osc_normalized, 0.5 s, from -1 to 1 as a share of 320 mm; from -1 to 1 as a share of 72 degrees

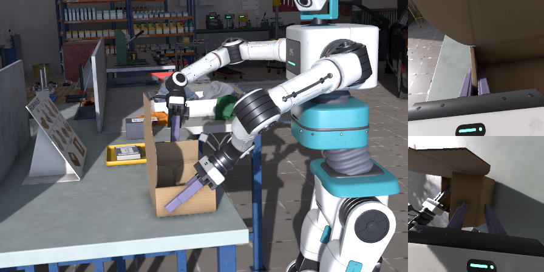R 503 -103 917, 6 65 -76, 9 -76 -64, 46. L 518 159 829, 78 11 -61, 15 -99 1, 9. Base. Camera 472 1609 1355, -4 -97 -22, -100 5 -4

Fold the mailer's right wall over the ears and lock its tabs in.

[-0.001, 0.081, -0.081, -0.165, -0.019, 0.001, 0.35, 0.000, 0.000, 0.000, 0.000, 0.000, 0.000, 1.00, 0.000, 0.000, 0.000]
